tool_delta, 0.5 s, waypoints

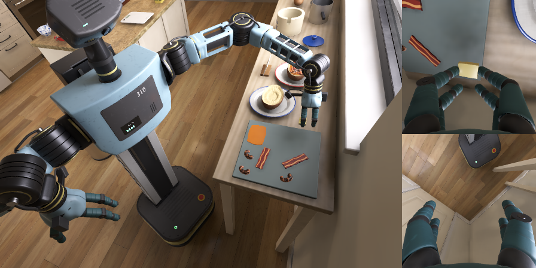R -344 519 170, 0 100 0, 94 0 35, 112, tips 19 -66 131, 19 66 131, -19 66 131, -19 -66 131. L 336 695 578, 7 97 -23, 35 19 92, 29, tips 19 22 131, 19 -24 131, -19 -19 131, -19 19 131. Base. Camera 788, -10 78 62, 99 12 0

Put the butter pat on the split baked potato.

R500500500500501499500t500500500i500500500m500500500r500500500 L536536466498502525485t500499500i500503499m500499500r500501500 B500500500
